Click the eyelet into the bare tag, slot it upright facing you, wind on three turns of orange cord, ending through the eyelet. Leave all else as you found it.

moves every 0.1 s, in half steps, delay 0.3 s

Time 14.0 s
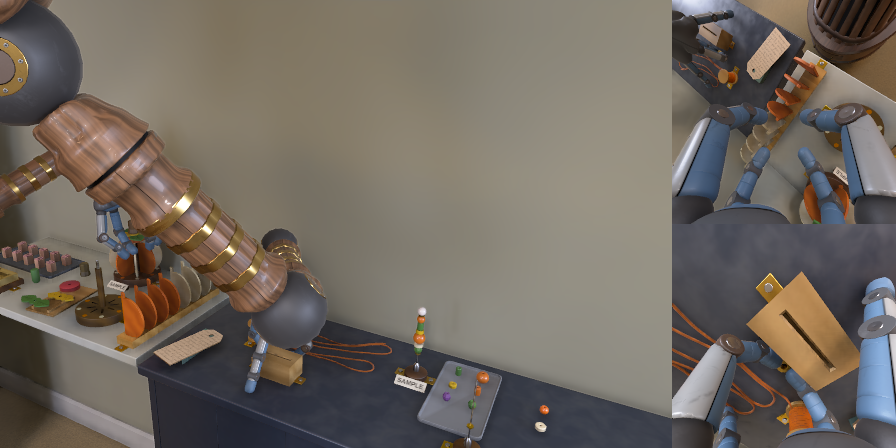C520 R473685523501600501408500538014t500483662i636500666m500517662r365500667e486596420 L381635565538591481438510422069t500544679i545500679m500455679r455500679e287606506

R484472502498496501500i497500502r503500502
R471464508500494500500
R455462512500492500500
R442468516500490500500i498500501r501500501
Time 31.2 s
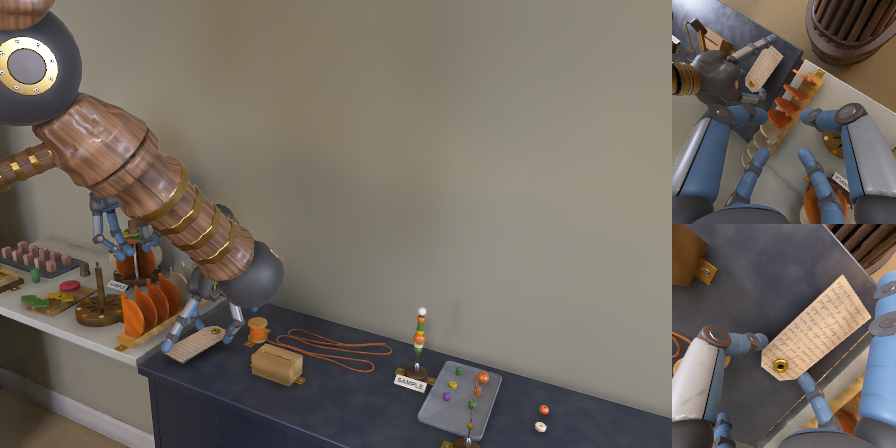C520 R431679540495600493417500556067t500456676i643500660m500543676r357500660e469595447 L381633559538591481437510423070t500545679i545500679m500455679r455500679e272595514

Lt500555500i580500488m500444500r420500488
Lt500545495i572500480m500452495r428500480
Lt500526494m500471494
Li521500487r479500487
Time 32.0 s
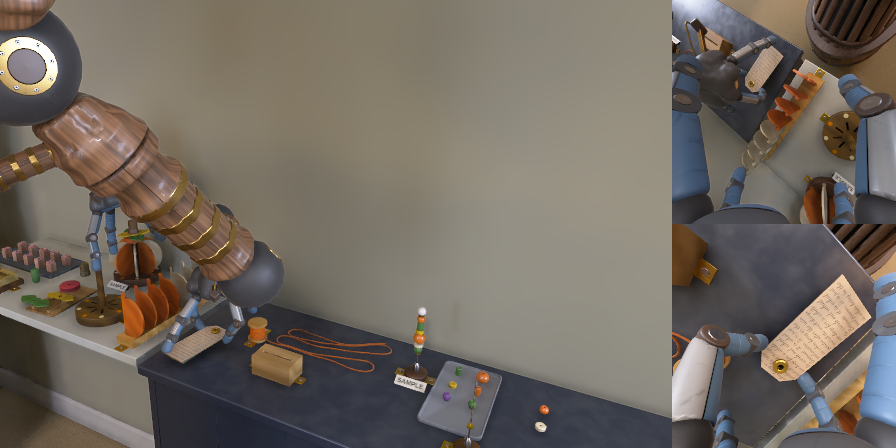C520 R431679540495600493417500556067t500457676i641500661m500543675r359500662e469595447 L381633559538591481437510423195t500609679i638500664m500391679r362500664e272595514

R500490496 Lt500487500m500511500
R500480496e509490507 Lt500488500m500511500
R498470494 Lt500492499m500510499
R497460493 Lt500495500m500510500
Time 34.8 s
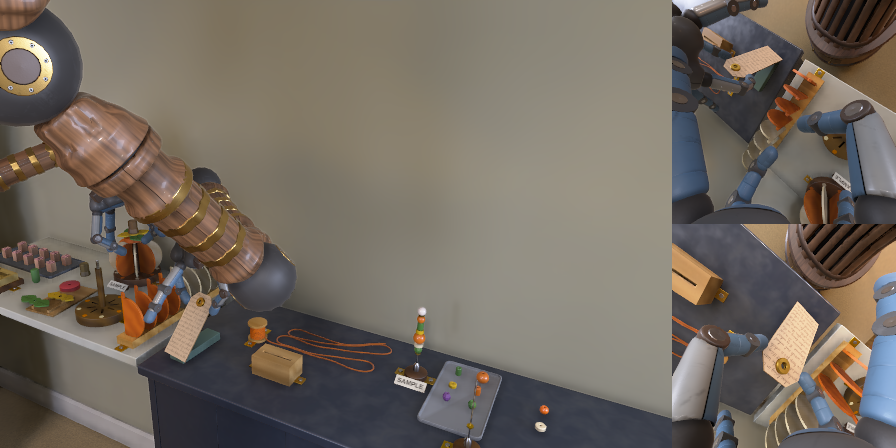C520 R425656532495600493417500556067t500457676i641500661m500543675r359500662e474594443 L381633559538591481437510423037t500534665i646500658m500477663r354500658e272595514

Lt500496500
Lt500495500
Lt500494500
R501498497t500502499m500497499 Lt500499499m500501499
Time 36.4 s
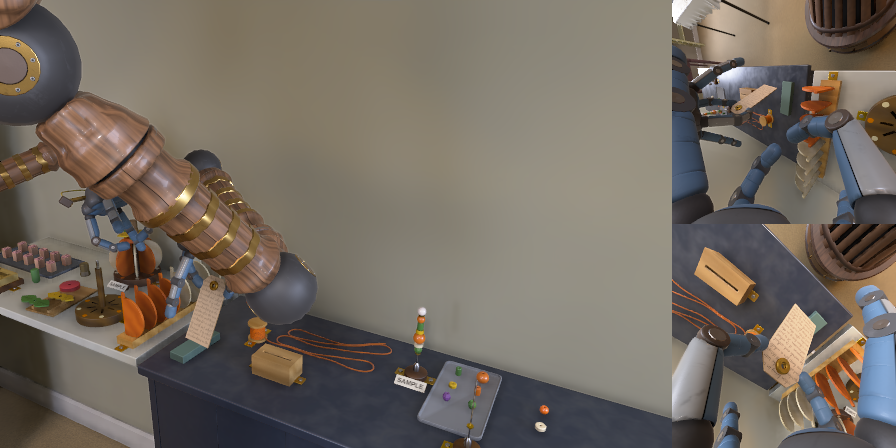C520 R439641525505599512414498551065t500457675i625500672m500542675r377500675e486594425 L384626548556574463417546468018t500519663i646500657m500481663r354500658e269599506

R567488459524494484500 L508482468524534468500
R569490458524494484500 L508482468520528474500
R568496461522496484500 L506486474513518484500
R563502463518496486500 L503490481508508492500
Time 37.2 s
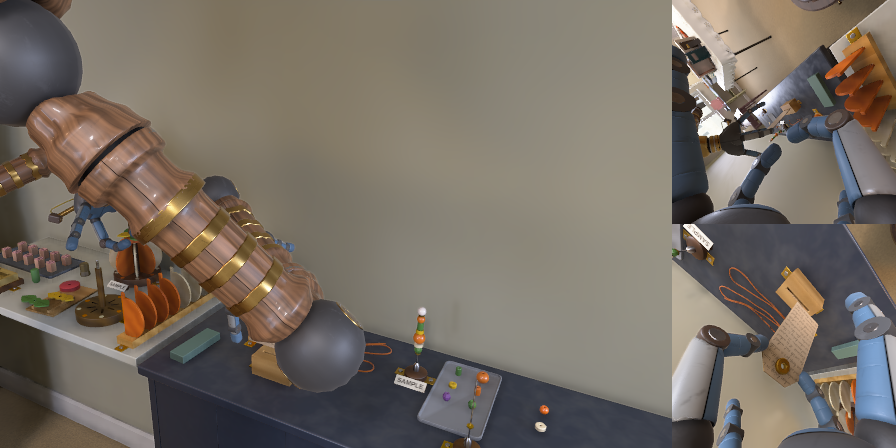C520 R469636510525585547410502544065t500457675i617500677m500542675r376500674e499589384 L388619536564563455438576519018t500519663i646500657m500481663r354500658e269602500

L499500498
hold
hold
hold
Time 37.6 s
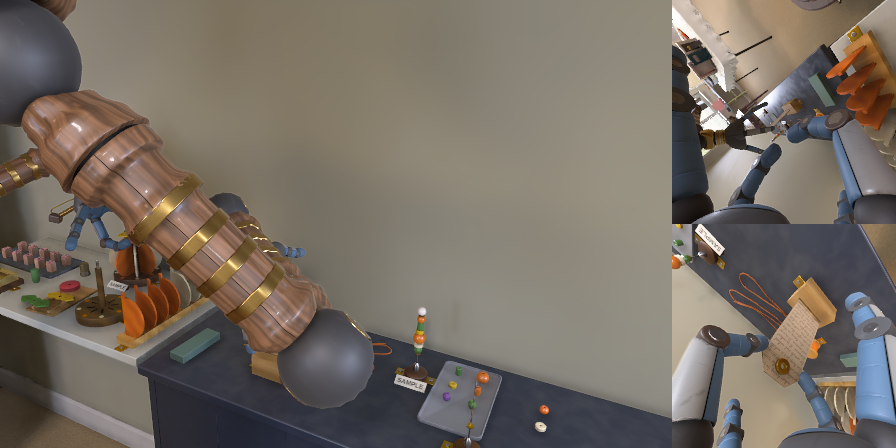C520 R473639508526583550410502544065t500457675i617500677m500542675r376500674e500588379 L388619537563562454438577519018t500519663i646500657m500481663r354500658e269602500

hold
hold
L497500499
hold
R497498499
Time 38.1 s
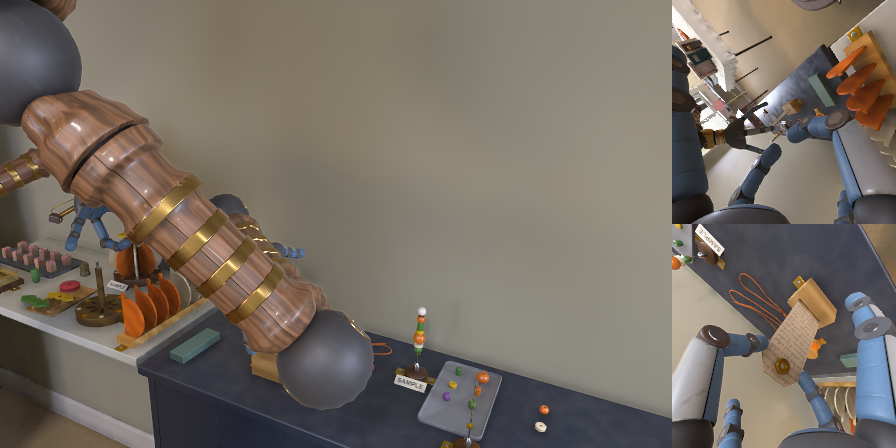C520 R473639508526583550410502544065t500457675i617500677m500542675r376500674e500588380 L388619536563562454438577519018t500519663i646500657m500481663r354500658e269602500

hold
hold
R499502498
R499504498
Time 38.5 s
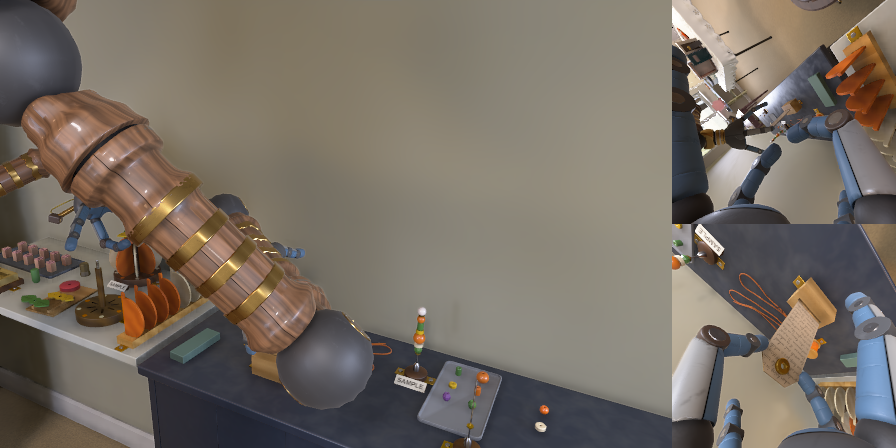C520 R473639508526583550410502544065t500457675i617500677m500542675r376500674e500588380 L387619537563562454438577519018t500519663i646500657m500481663r354500658e269602500

R497504499
R497506499
R497508499
R500508500
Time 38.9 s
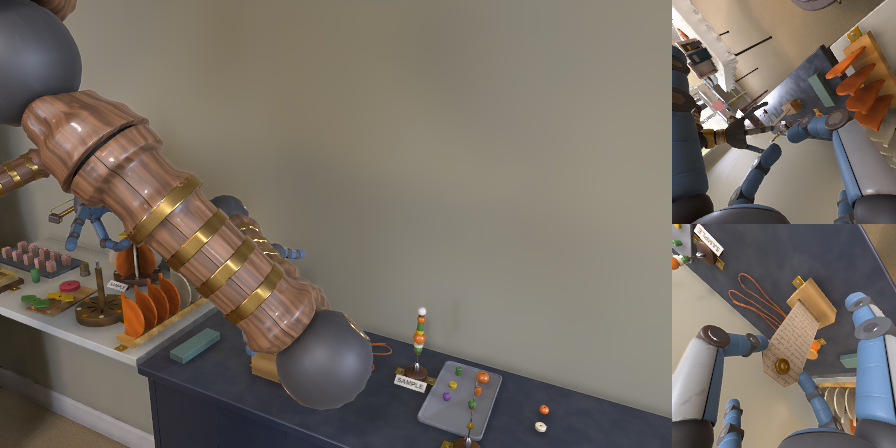C520 R472640508526583549410502544065t500457675i617500677m500542675r376500674e500588380 L387619537563562454438577519018t500519663i646500657m500481663r354500658e269602500

R499508498
R499506498
R499504498500502500500
R499502498
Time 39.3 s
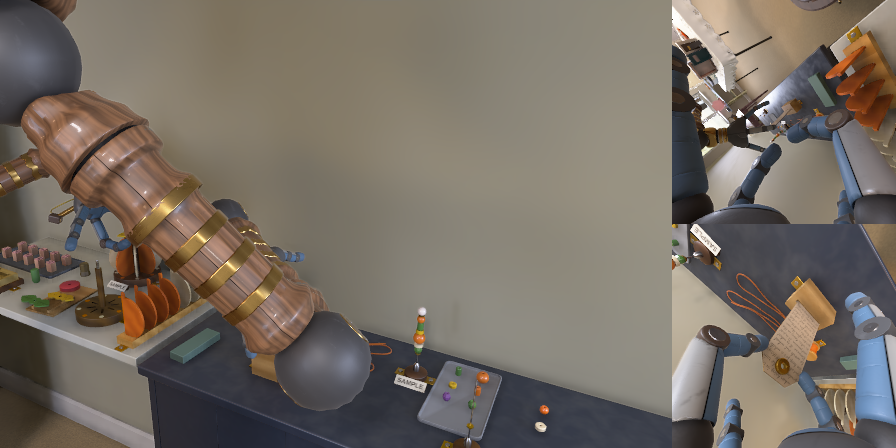C520 R472642508526583550410502544065t500457675i617500677m500542675r376500674e499589380 L387619537563562454438577519018t500519663i646500657m500481663r354500658e269602500

hold
R499500498
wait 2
R498500496502500499500
R498502496
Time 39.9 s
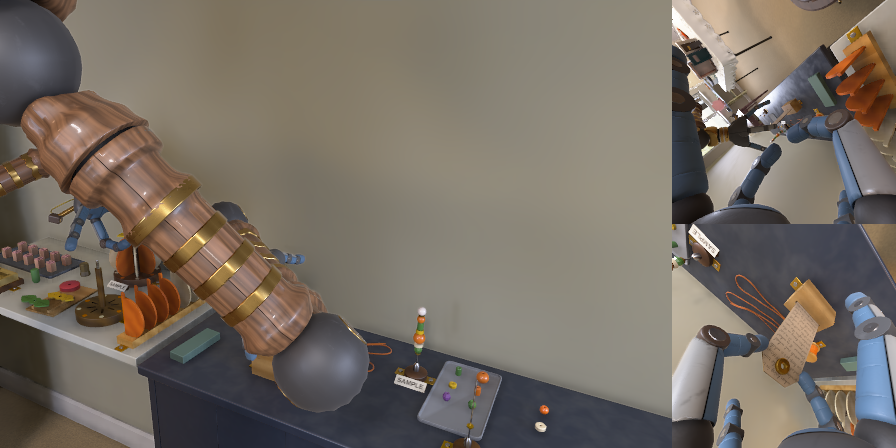C520 R472643509526583549410502545065t500457675i617500677m500542675r376500674e499589380 L387619537563562454438577519018t500519663i646500657m500481663r354500658e269602500

R500508496502500499500
R500514496
R498514496
R498514496502498499500
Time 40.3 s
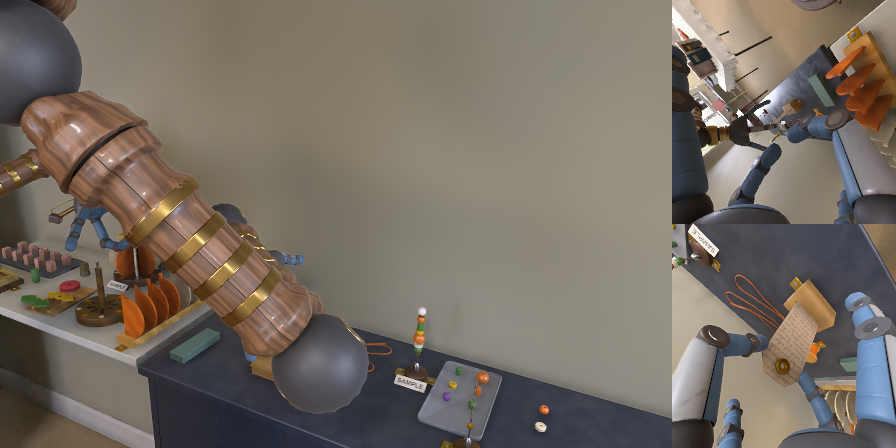C520 R472643508527582550410502544065t500457675i617500677m500542675r376500674e498589379 L387619537563562454438577519018t500519663i646500657m500481663r354500658e269602500

R499510498
R499504498
hold
hold
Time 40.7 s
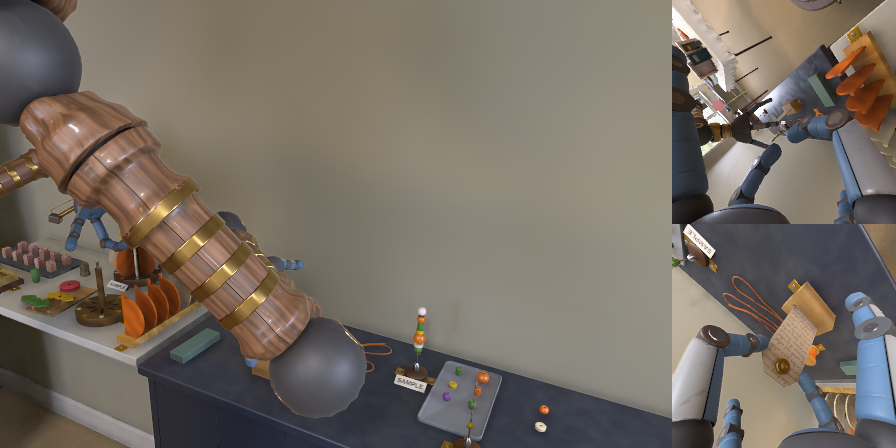C520 R472647508527582551410502544065t500457675i617500677m500542675r376500674e498590378 L387619537563562454438577519018t500519663i646500657m500481663r354500658e269602500

hold
Rt500504498i499500500m500495498r497500498
Rt500501500i500501500m500499500r499500500
R498496496t500499502i501500500m500501502
R498494496t500498503i501500500m500501503
R498492496t500498503m500502503
R498488494t500497502i501500499m500502502
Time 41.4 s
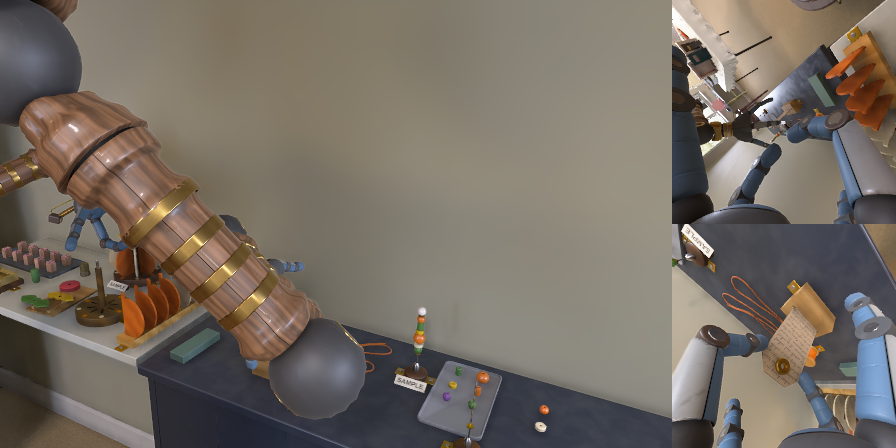C520 R472647508527582551410502544066t500457675i616500677m500543675r377500675e498590378 L387619537563562454438577519018t500519663i646500657m500481663r354500658e269602500

R496478491t500495501i515500492m500506501r489500493
R494468490t500495500i517500490r484500489
R494466490i518500489r485500489e500500500
R494468490i513500490r490500492
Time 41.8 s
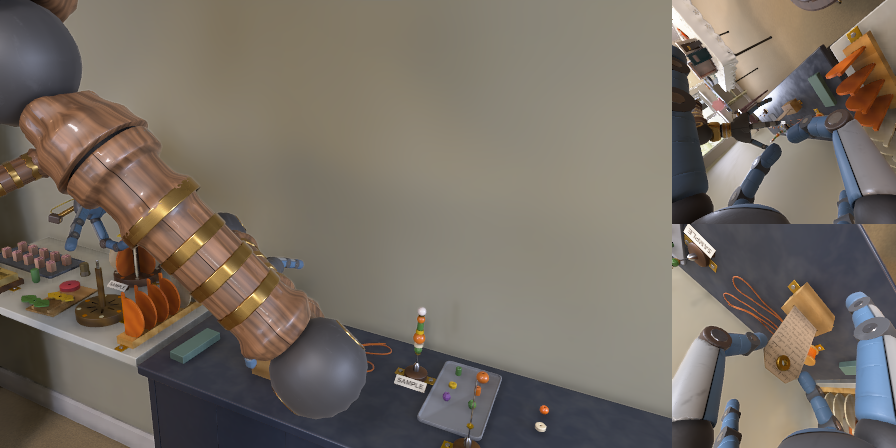C520 R472645507527582551410502544072t500454679i618500676m500545678r376500674e499589377 L387619537563562454438577519018t500519663i646500657m500481663r354500658e269602500

R496476491i512500490m500501500r492500493
R498484494i509500493r492500493
Ri506500495r495500496 L499498498
Rr495500496
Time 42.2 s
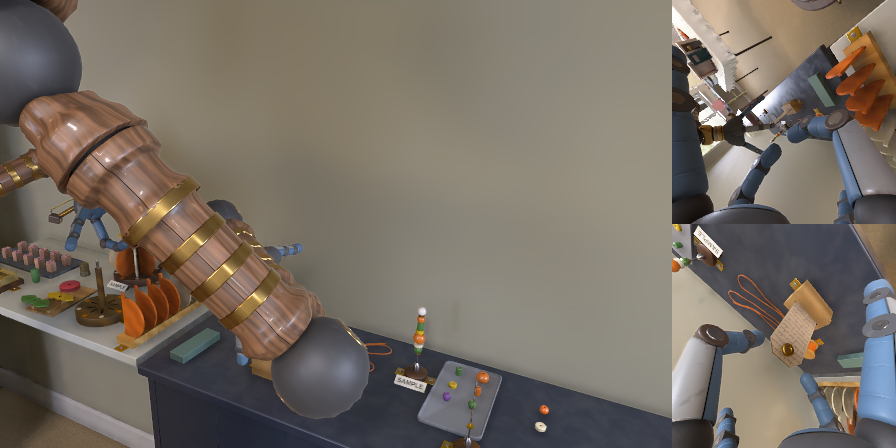C520 R471638505527582551410502544081t500449679i638500664m500550679r362500664e499588377 L387619537563562454438577519018t500519663i646500657m500481663r354500658e269602500

Rr496500496
Ri503500497
R499498498t500502500i504500497m500498500r498500498
R503496507t500508496m500492495
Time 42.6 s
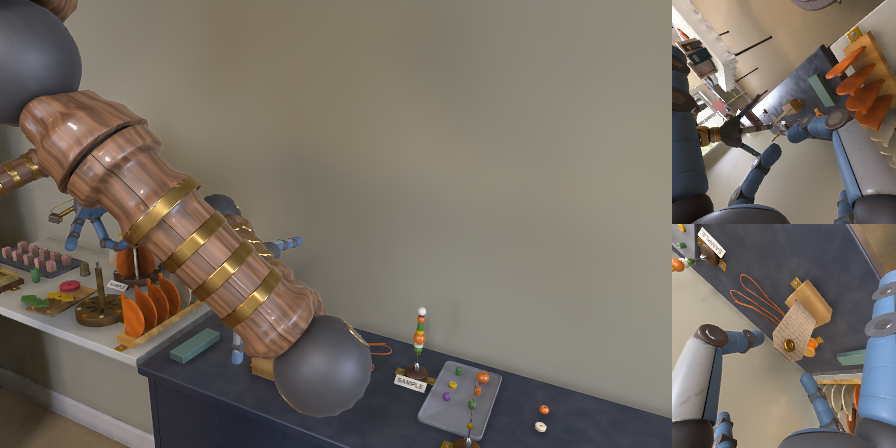C520 R471637505527582551410502544082t500449679i643500660m500550679r356500660e499588377 L387619537563562454438577519018t500519663i646500657m500481663r354500658e269602500

R508494518500502500500t500512491m500488490
R518502538501504502500t500510491
R526514556502510504500t500509490m500489488
R525522561504526509500t500512492m500488493
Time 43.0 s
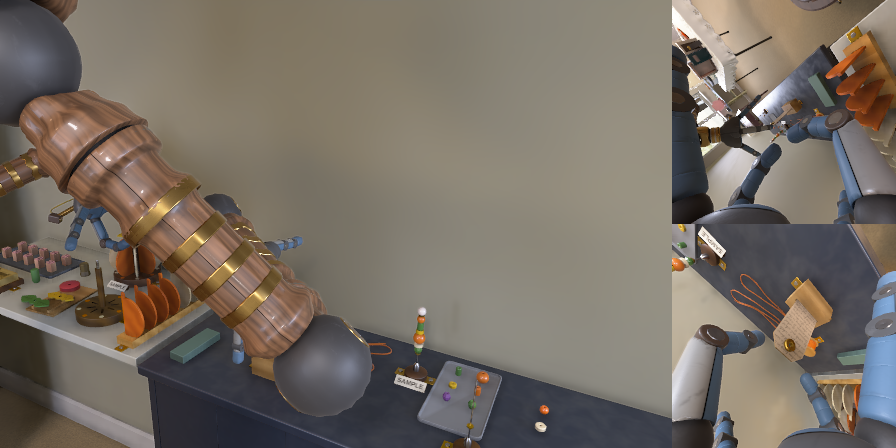C520 R471636506527582551410502544072t500454677i645500658m500546676r357500661e499588379 L387619536563562454438577519018t500519663i646500657m500481663r354500658e269602500

R523528555506542515500m500490495
R518530549506554519500m500497498
R517530545506560524500t500503499m500497499
R518532542504562524500t500497502i498500502m500493496r498500498
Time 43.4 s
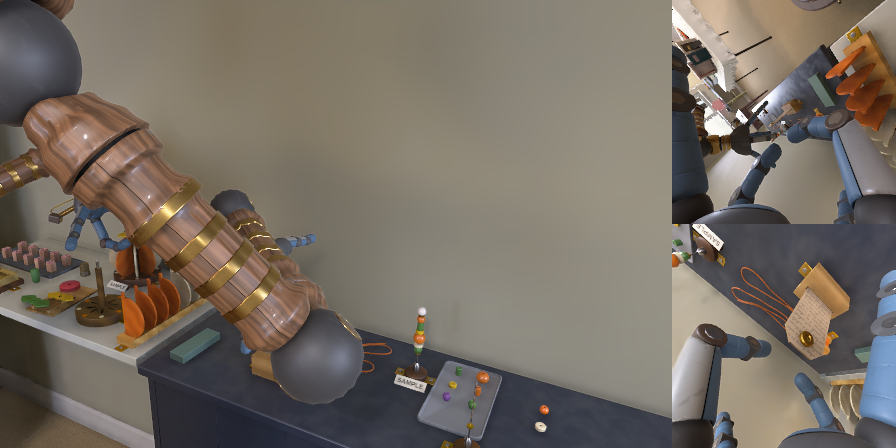C520 R477640519529583548418496557044t500468665i646500657m500531664r357500660e493595390 L388619537563562454438576519018t500519663i646500657m500481663r354500658e269602500

R519534540501562523500t500491504i500499500m500498500r497500497
R516536539498560527500t500498500i500499500
R518536538495558528500t500503498i501500499e481494584
R520536537493558529500t500507497r495500496e497480586
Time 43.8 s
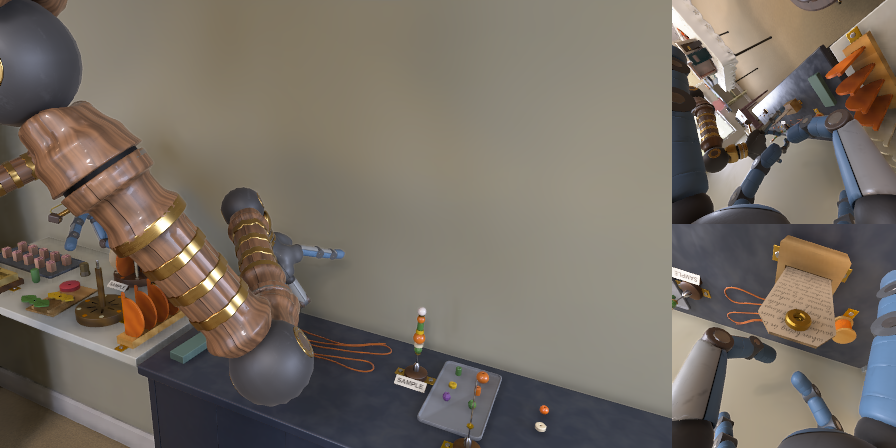C520 R481648529532588535453483587035t500471664i646500658m500525661r357500661e478605406 L387619537563562454438576519018t500519663i646500657m500481663r354500658e269602500

R520536537491556530500
R517538536490554532500
R519540535487552531500r499500499
R519548535488542529500
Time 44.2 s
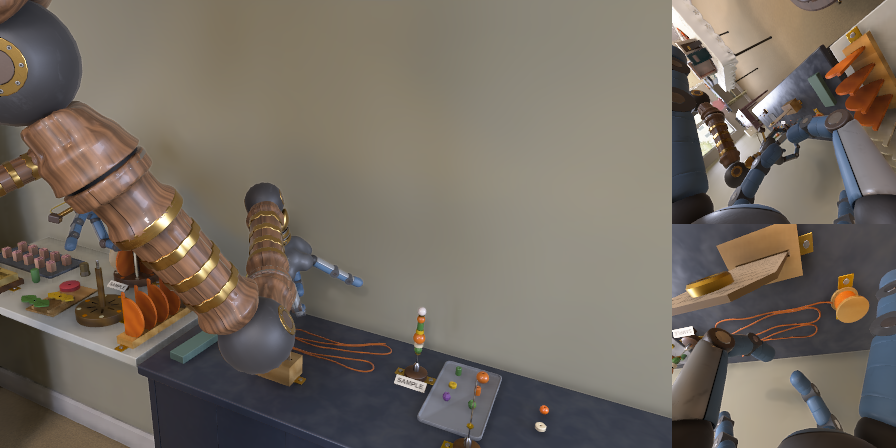C520 R485657537523596516501483599035t500472663i646500657m500526663r356500659e475602424 L387619537563562454438576519018t500519663i646500657m500481663r354500658e269602500

R518554534491530521500
R515558526496518512500
R512554519
R508540510502500499500
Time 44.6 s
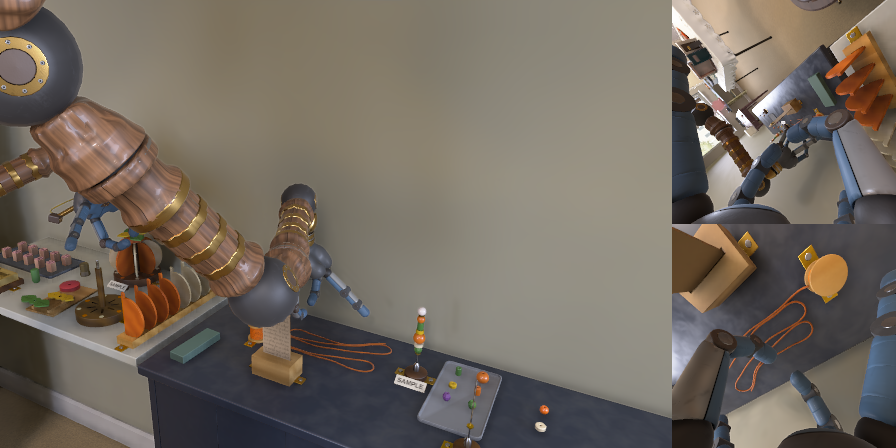C520 R489668545503600501539498592034t500473663i646500657m500526663r354500657e475594442 L387619537563562454438576519018t500519663i646500657m500481663r354500658e269602500

R505522502
R501508497
hold
R501500497502500499500
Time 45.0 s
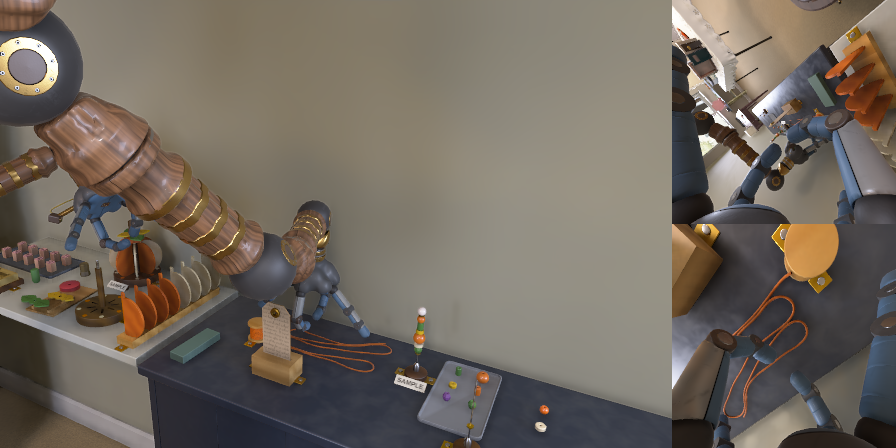C520 R490678549500600499544501590034t500473663i646500657m500526663r354500657e473591448 L387619537563562454438577519018t500519663i646500657m500481663r354500658e269602500

hold
R501498497
hold
hold
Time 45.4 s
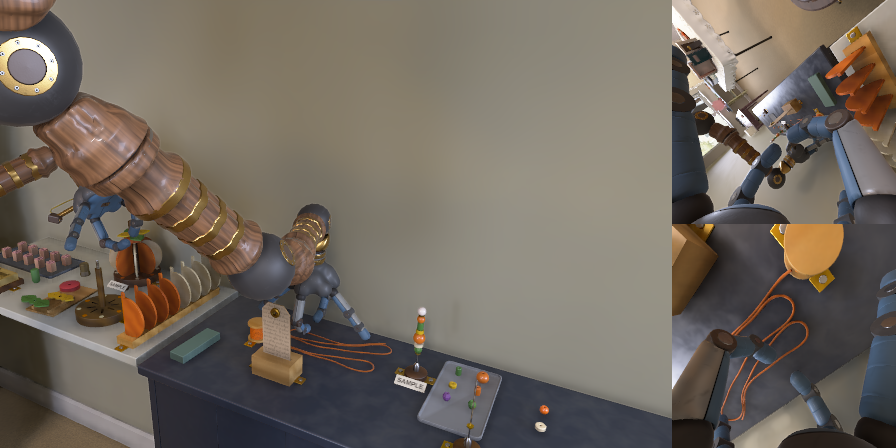C520 R490679550500600500544500590034t500473663i646500657m500526663r354500657e473592448 L387619537563562454438577519018t500519663i646500657m500481663r354500658e269602500

hold
R500498496
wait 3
R501502497t500505500m500495500
R501508497
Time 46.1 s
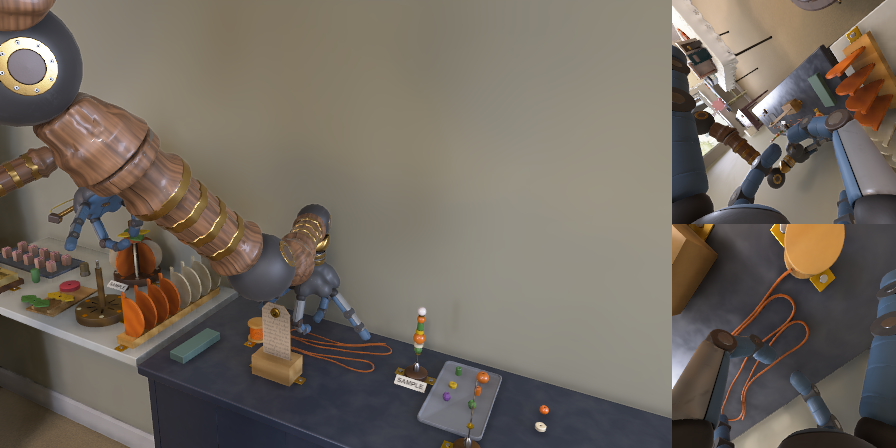C520 R491679549500600500544500590034t500473663i646500657m500526663r354500657e473592447 L387619537563562454438577519018t500519663i646500657m500481663r354500658e269602500

R501514497t500505500
R501518497t500505500m500495500
R501520497t500505500m500495500
R499516498t500505500m500495500
R499510498t500505500m500495500
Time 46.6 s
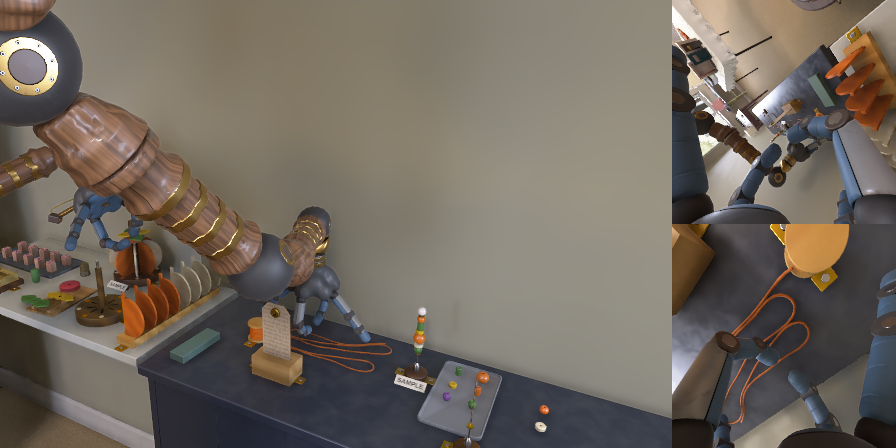C520 R491682549500600500544500590024t500478663i646500657m500522663r354500657e472592448 L387619537563562454438577519018t500519663i646500657m500481663r354500658e269602500

R501504497t500505500m500495500
R501502497t500505500m500495500
Rt500505500m500495500
Rt500505500m500495500
